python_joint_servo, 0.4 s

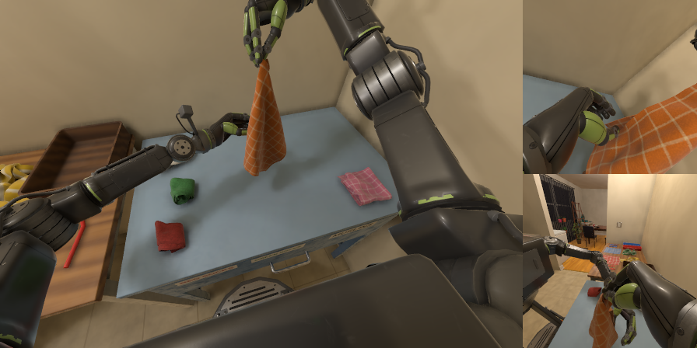R joints 96 20 -51 37 129 -115 -28, 494 -127 1229, -58 28 -77, 12 96 26, 0, tips 15 47 123, 22 52 126, 3 47 125, -13 47 122, -28 49 109. L joints 68 26 -81 88 113 -7 42, 535 -119 1030, -22 -96 -14, -98 22 1, 20, tips 15 -29 124, 21 -63 126, 4 -64 125, -12 -65 121, -28 -65 109. Torso joints 412. Base. Head -15 52. Camera 97 -20 1374, 59 -16 -79, -26 -97 0
right.servo_j([1.679, 0.348, -0.884, 0.644, 2.249, -2.005, -0.495])
right.gripper.move(0.000)
right.move_thumb(0.015, 0.047, 0.123)
right.move_index(0.022, 0.052, 0.126)
right.move_middle(0.003, 0.047, 0.125)
right.move_ring(-0.013, 0.047, 0.122)
right.move_little(-0.028, 0.049, 0.109)
left.servo_j([1.179, 0.453, -1.409, 1.534, 1.969, -0.126, 0.738])
left.gripper.move(0.020)
left.move_thumb(0.015, -0.029, 0.124)
left.move_index(0.021, -0.063, 0.126)
left.move_middle(0.004, -0.064, 0.125)
left.move_ring(-0.012, -0.065, 0.121)
left.move_little(-0.028, -0.065, 0.109)
torso.move(0.412)
base.move(0.000, 0.000, 0.000)
head.move(-0.263, 0.909)

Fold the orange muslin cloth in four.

right.servo_j([1.679, 0.347, -0.884, 0.643, 2.249, -2.007, -0.496])
right.move_thumb(0.021, 0.086, 0.098)
right.move_index(0.018, 0.026, 0.113)
right.move_middle(0.006, 0.035, 0.118)
left.servo_j([1.194, 0.457, -1.435, 1.546, 1.964, -0.104, 0.757])
left.gripper.move(0.008)
left.move_thumb(0.015, -0.035, 0.124)
left.move_index(0.021, -0.054, 0.126)
left.move_middle(0.004, -0.058, 0.125)
left.move_ring(-0.012, -0.059, 0.121)
left.move_little(-0.028, -0.056, 0.109)
head.move(-0.265, 0.909)
